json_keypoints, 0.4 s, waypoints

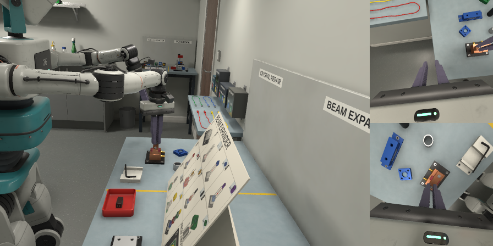R 533 22 68, 0 0 -100, -96 -27 0, 9. L 521 251 151, 34 -5 -94, -15 -99 0, 24. Base. Camera 390 -1026 497, 23 92 -31, 97 -22 6
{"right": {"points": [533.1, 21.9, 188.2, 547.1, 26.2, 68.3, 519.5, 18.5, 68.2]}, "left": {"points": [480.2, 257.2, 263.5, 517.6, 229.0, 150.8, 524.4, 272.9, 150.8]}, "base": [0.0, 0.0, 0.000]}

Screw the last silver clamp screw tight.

{"right": {"points": [533.1, 22.0, 188.3, 552.7, 21.9, 68.3, 514.0, 22.8, 68.2]}, "left": {"points": [480.2, 257.3, 263.5, 517.6, 229.0, 150.8, 524.4, 273.0, 150.8]}}
